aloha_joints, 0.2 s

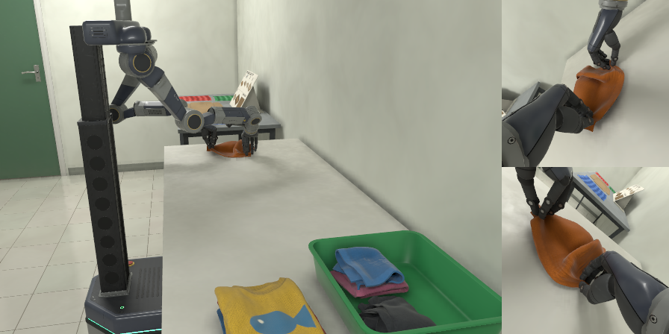R joints -24 43 0 39 38 -67 -73, 521 114 815, 0 4 -100, 6 100 4, 1, tips 16 42 121, 20 59 125, 4 58 124, -13 55 122, -28 57 109. L joints -14 -27 0 117 -26 -52 38, 363 197 841, 13 3 -99, -96 -26 -14, 0, tips 16 -37 126, 22 -50 125, 4 -50 126, -13 -47 122, -28 -49 110. Torso joints 649. Base. Camera 203 -1807 1377, 16 94 -31, 98 -18 -1
[-0.240, -0.466, -0.002, 2.039, -0.447, -0.906, 0.659, 0.00, 0.016, -0.037, 0.126, 0.022, -0.050, 0.125, 0.004, -0.050, 0.126, -0.013, -0.047, 0.122, -0.028, -0.049, 0.110, -0.419, 0.753, -0.009, 0.689, 0.662, -1.168, -1.272, 0.01, 0.016, 0.042, 0.121, 0.020, 0.059, 0.125, 0.004, 0.058, 0.124, -0.013, 0.055, 0.122, -0.028, 0.057, 0.109, 0.649, 0.000, 0.000, 0.000]

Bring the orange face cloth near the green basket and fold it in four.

[-0.240, -0.465, -0.001, 2.039, -0.446, -0.908, 0.658, 0.00, 0.018, -0.069, 0.112, 0.019, -0.035, 0.119, 0.005, -0.041, 0.121, -0.013, -0.047, 0.122, -0.027, -0.049, 0.110, -0.419, 0.754, -0.009, 0.677, 0.659, -1.162, -1.274, 0.00, 0.017, 0.058, 0.114, 0.020, 0.047, 0.120, 0.004, 0.053, 0.122, -0.013, 0.055, 0.122, -0.028, 0.056, 0.109, 0.649, 0.000, 0.000, 0.000]
